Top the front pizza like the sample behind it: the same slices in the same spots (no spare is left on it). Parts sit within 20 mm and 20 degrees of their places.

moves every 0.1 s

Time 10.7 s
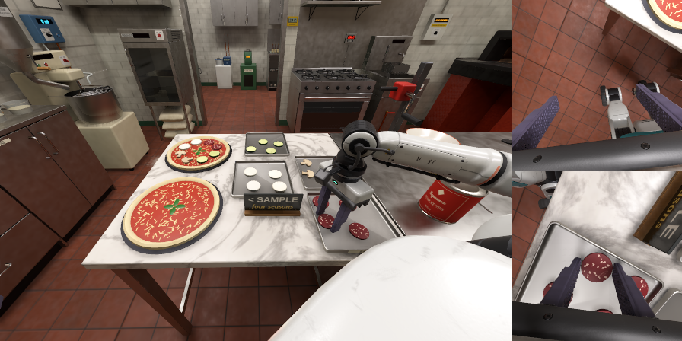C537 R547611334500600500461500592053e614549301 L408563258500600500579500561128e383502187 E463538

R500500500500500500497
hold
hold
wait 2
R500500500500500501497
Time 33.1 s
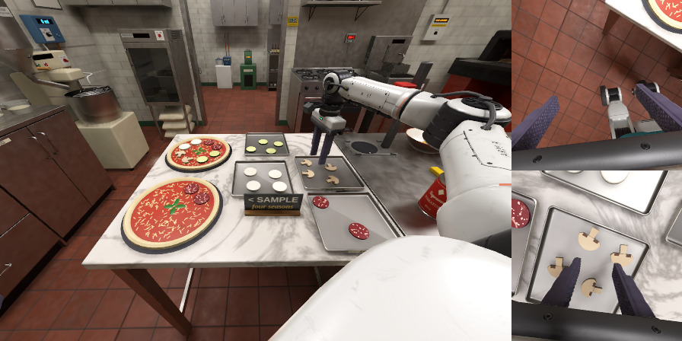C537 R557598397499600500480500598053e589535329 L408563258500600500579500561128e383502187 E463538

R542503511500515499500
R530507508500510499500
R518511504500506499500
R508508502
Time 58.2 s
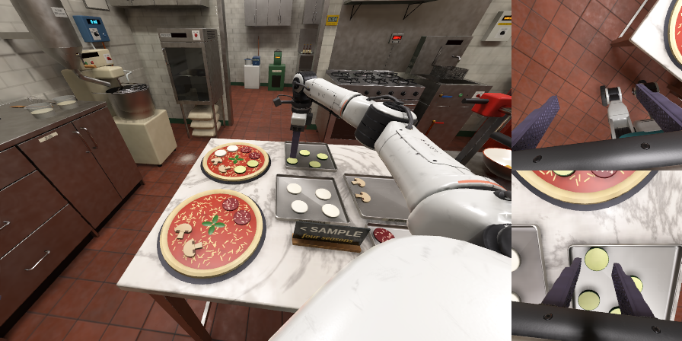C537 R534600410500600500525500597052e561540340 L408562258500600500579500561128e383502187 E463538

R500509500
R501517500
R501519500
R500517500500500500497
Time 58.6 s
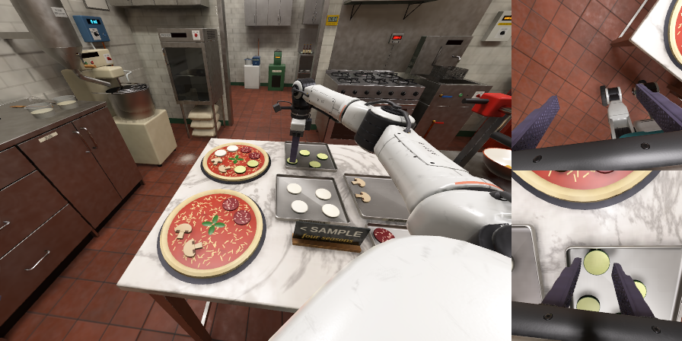C537 R534606410500600500525500597052e561542340 L408562258500600500579500561128e383502187 E463538

R500512500500500500496
R500508500
R500504500
hold
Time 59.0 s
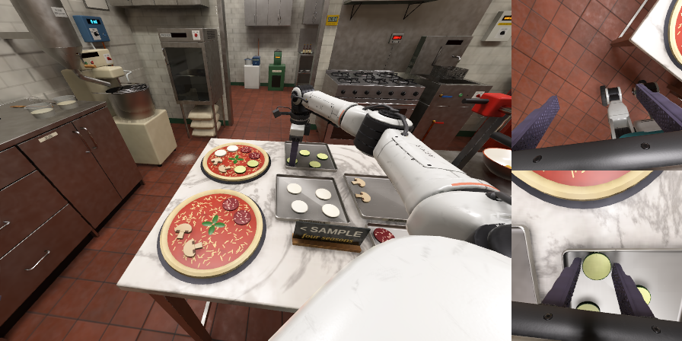C537 R534610410500600500525500597052e562544340 L408562258500600500579500561128e383502187 E463538

hold
hold
R500500500500500500497
hold
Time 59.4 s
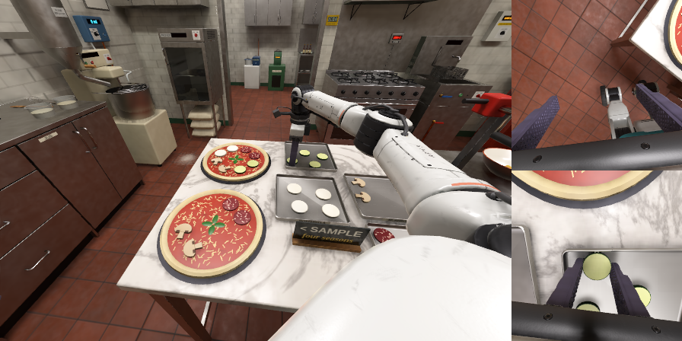C537 R534610410500600500525500597045e562544340 L408562258500600500579500561128e383502187 E463538

R500500500500500500497
hold
hold
R500489500500500500496
R498478498500500500509
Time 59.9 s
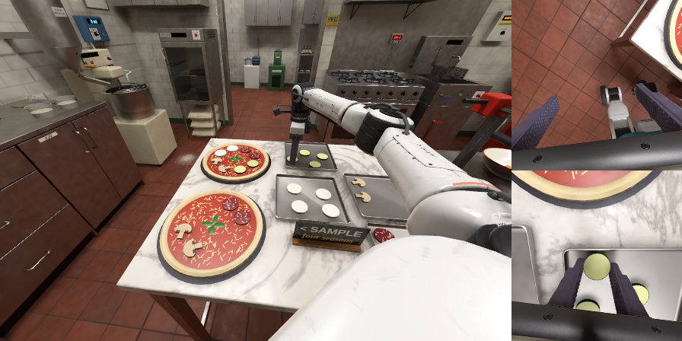C538 R534607410500600500525500597042e562543340 L408562258500600500579500561128e383502187 E463538

R492472487500502500500
R485472475500505500497e521488495 Le500500500
R478480465500507500500
R473490457499509500500
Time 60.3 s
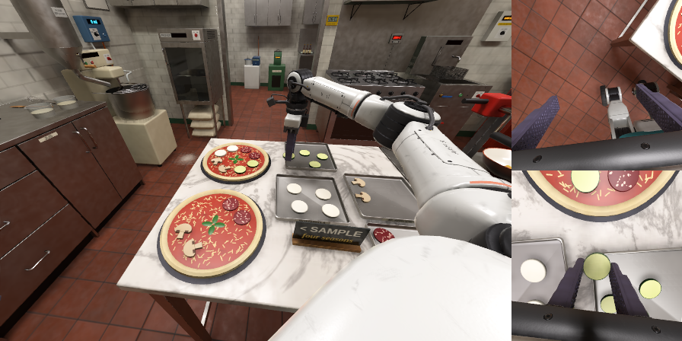C537 R526597398500600501533499594042e570539338 L408562258500600500579500561128e383502187 E463538

R471497454499509500509
R471500454499509500500
R471501454499510500500
R471501453498510501497
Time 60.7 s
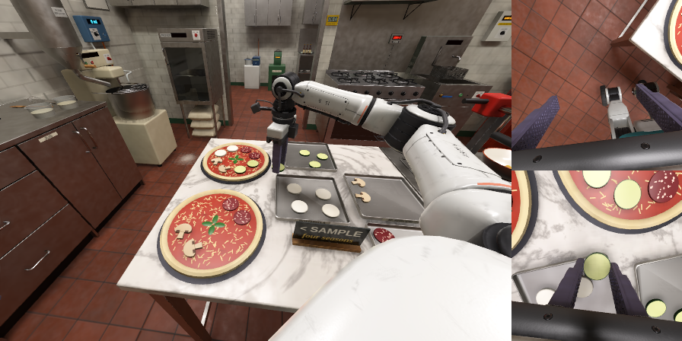C537 R513597378501600501546499589042e575540336 L408562258500600500579500561128e383502187 E463538

R470501453498509501509
R470500454499509500509
R470500454499509500509
R471501454499509500500e488499506
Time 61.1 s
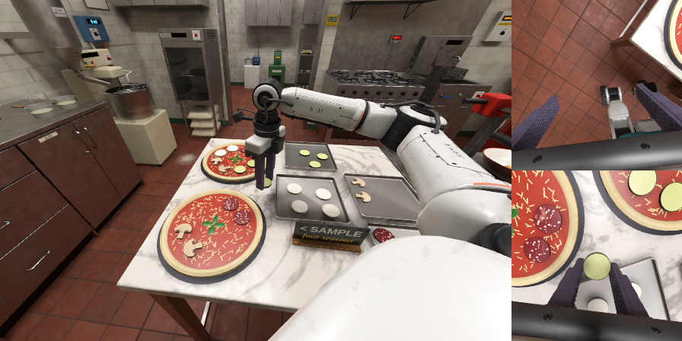C537 R502596360500600501557499582043e573541337 L408562258500600500579500561128e384502187 E463538

R471501454499509500500e484498506
R471500455499509500500e480499507
R471500455499510501500e476500506
R471500454500510501500e472500506
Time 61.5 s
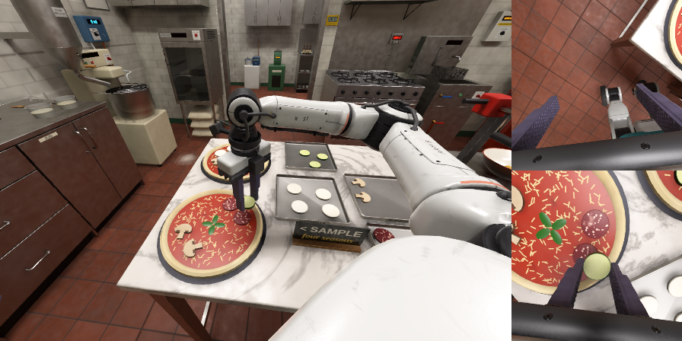C537 R488597337500600500569500572043e564540340 L408562258500600500579500561128e383502187 E463538

R471500454500509500509e468499506
R472500455499509500500e464498504
R473500457499509500500e464499503
R475501461499508500500e465500501
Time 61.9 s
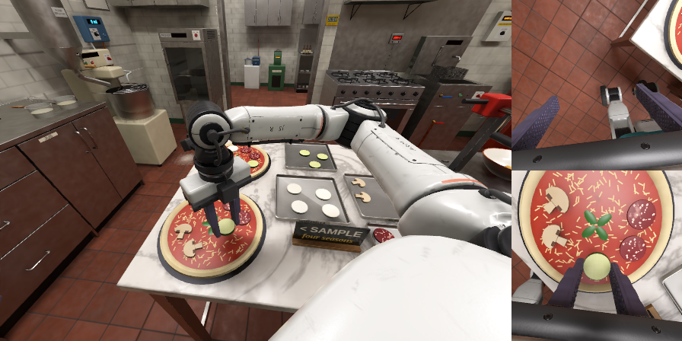C537 R476597317501600500578499562043e548540342 L408562258500600500579500561128e383502187 E463538

R481506471499506501500e473501499
R489509482500504501500
R495506492
hold
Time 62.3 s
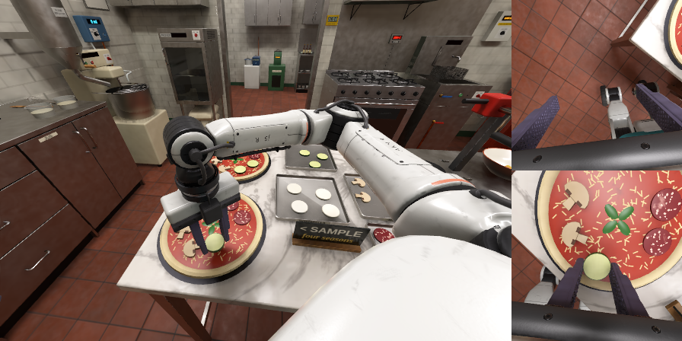C537 R471600310500600500581500558043e539540341 L408562258500600500579500561128e383502187 E463538

hold
hold
hold
R501508500
R501516499
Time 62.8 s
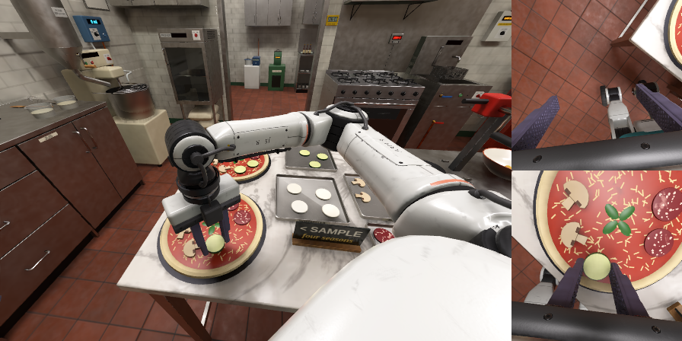C537 R471601310500600500581500558043e539541341 L408562258500600500579500561128e383502187 E463538

R501517499
R500515500
R500511500
R500507500500500500510
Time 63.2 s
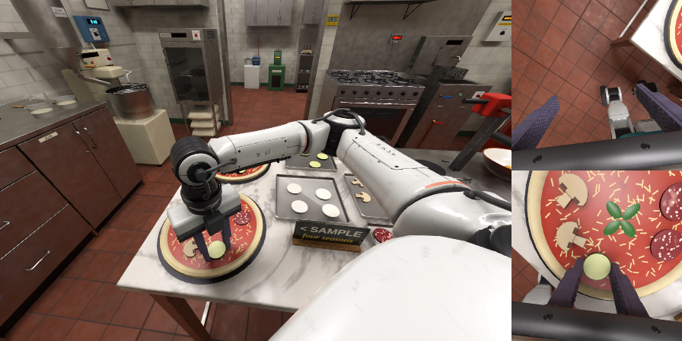C537 R471608310500600500581500558043e540544341 L408562258500600500579500561128e383502187 E463538

R500503500500500500509
R500501500
hold
hold
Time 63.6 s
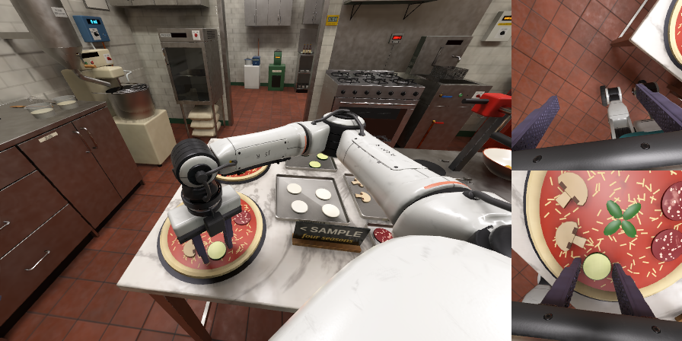C537 R472608310500600500581500558052e540545341 L408562258500600500579500561128e383502187 E463538

hold
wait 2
R500490500
R502479502
R510475511500501500500
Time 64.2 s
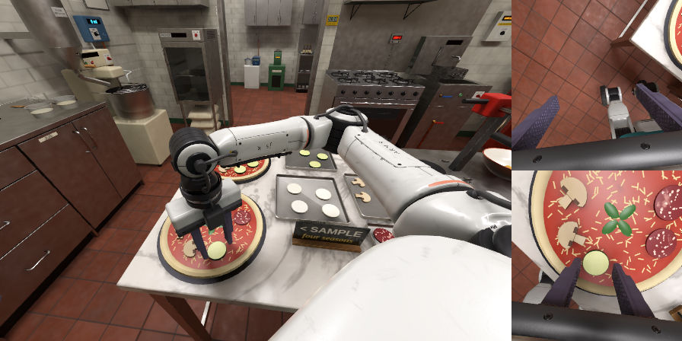C537 R472604310500600500581500558052e540542341 L408562258500600500579500561128e384502187 E463538

R520477522500503500500
R529484531500504500500
R534493537500504499500
R535499539499504499500
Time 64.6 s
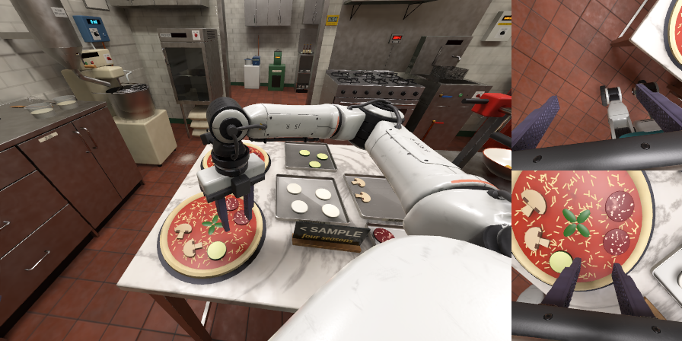C537 R485597325500600500585500553052e556540341 L408562258500600500579500561128e383502187 E463538

R535500538500504500500
R535500538500504500500
R536500539500504499500
R536500539501504499500
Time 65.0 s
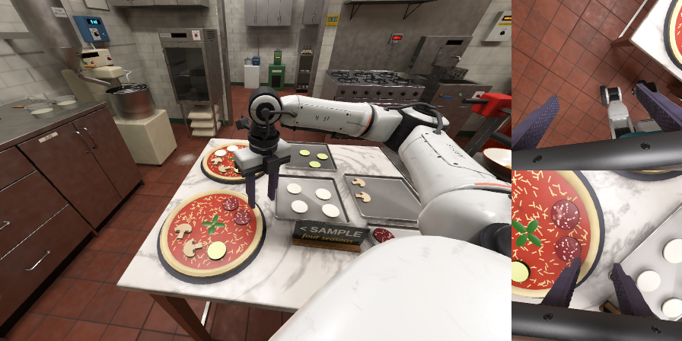C537 R501597343500600499588500548052e574541337 L408562258500600500579500561128e383502187 E463538

R535500538501504500500
R535500538500504500500
R535500539500504499500e520497490
R535500539501505499500
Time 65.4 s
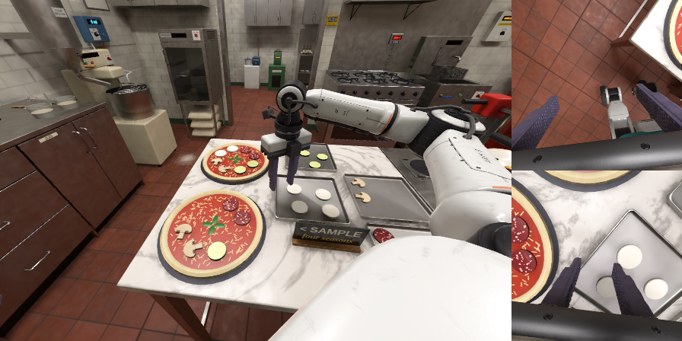C537 R517597360500600499591500542052e585541332 L408562258500600500579500561128e383502187 E463538

R535500539501505500500
R535501539501504500500
R535500539501504500500
R535500538501504499500
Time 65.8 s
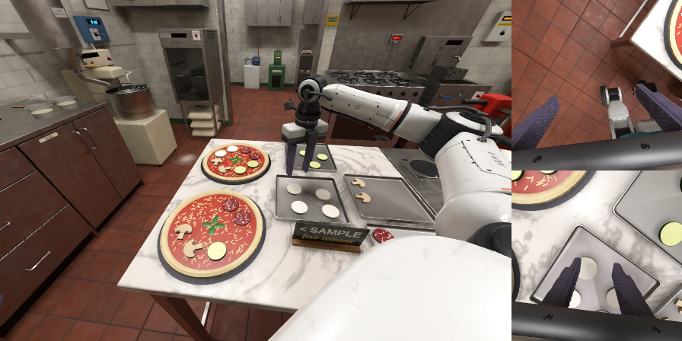C537 R533597377499600500593501536052e589541329 L408562258500600500579500561128e383502187 E463538

R535500538501504499500
R535500539501504500500
R535500539500504500500
R533501537501504499500
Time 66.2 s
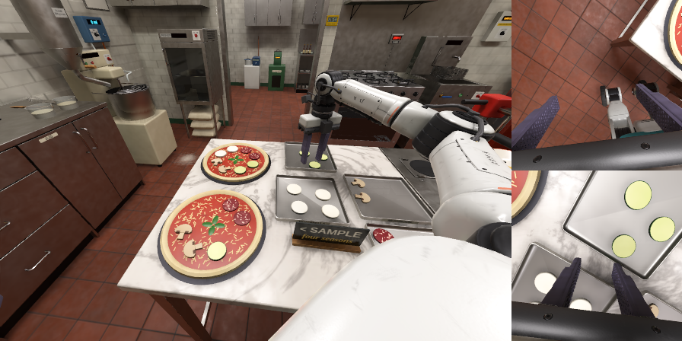C537 R548597394499600499595501530052e587541330 L408562258500600500579500561128e383502187 E463538

R529502533501504499500
R521507524
R512511514501501499500
R505508507
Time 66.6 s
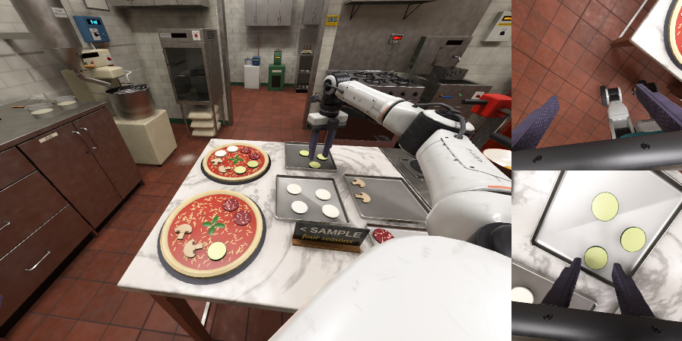C537 R557601403500600499596500527052e582541333 L408562258500600500579500561128e383502187 E463538

hold
R499500500501500500500
hold
hold
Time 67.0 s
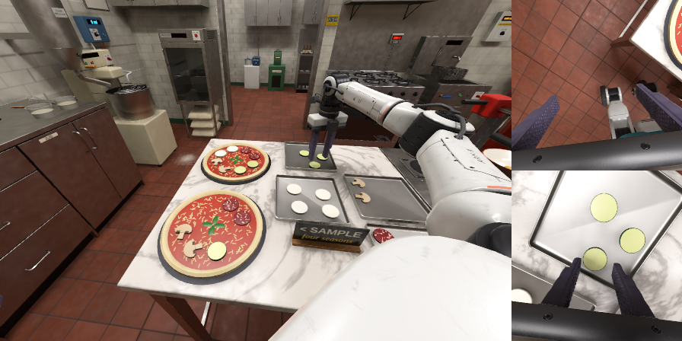C537 R557601404500600500596500527052e582541333 L408562258500600500579500561128e383502187 E463538

R498509501
R497517501
R498520501
R500517500500500500497
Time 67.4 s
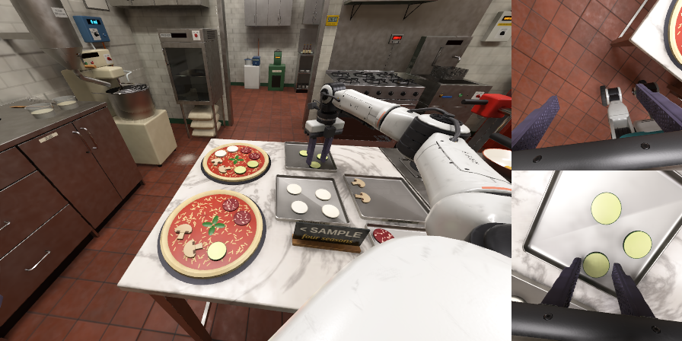C537 R556608404500600500596500527052e582543333 L408562258500600500579500561128e383502187 E463538

R500512500500500500496
R500508500
Re501498500
R500501500
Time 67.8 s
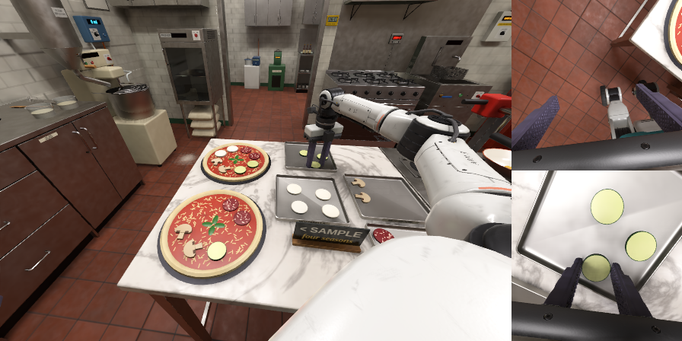C537 R556611404500600500596500527048e582544333 L408562258500600500579500561128e383502187 E463538

R500499501500500500497
R500500500
R500500500500500500497
hold
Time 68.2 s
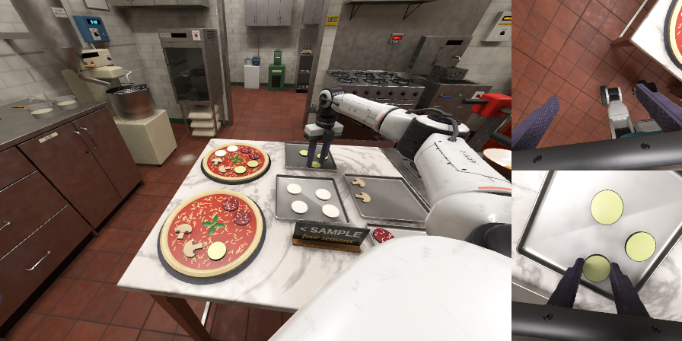C537 R556611404500600500596500527043e582543333 L408562258500600500579500561128e383502187 E463538

hold
hold
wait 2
R500491500
R498480498
